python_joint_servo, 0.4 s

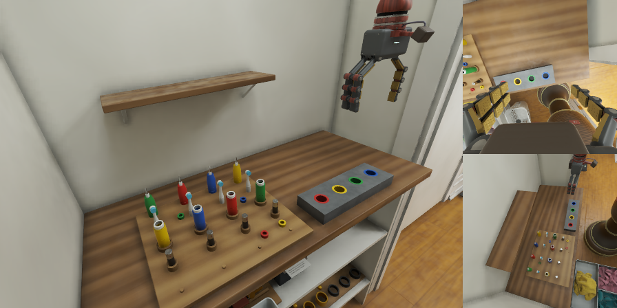R joints -22 13 21 96 0 49 22, 550 206 240, 0 0 -100, 0 -100 0, 132. Torso joints 298. Base. Camera 128 740 432, 84 -27 -47, -34 -94 -7
arm.servo_j([-0.377, 0.233, 0.368, 1.678, 0.000, 0.859, 0.376])
arm.gripper.move(0.132)
torso.move(0.298)
base.move(0.000, 0.000, 0.000)

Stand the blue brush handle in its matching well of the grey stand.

arm.servo_j([-0.379, 0.237, 0.367, 1.673, -0.002, 0.863, 0.380])
base.move(0.005, 0.006, 0.012)
